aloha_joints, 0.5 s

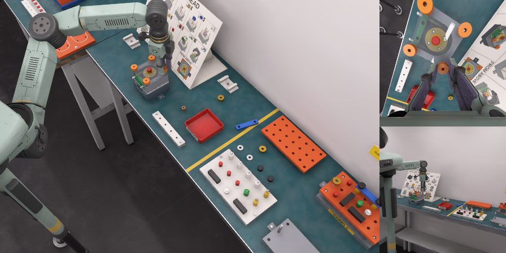R joints -32 113 86 87 67 95 -156, 749 -136 129, 0 0 -100, 99 17 0, 23. Torso joints 568. Base. Camera 48 -783 1144, 44 34 -83, 58 -82 -3
[-0.557, 1.973, 1.502, 1.511, 1.170, 1.656, -2.727, 0.20, 0.568, 0.000, 0.000, 0.000]

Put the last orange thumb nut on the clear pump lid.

[-0.557, 1.936, 1.487, 1.523, 1.206, 1.666, -2.442, 0.16, 0.568, 0.000, 0.000, 0.000]
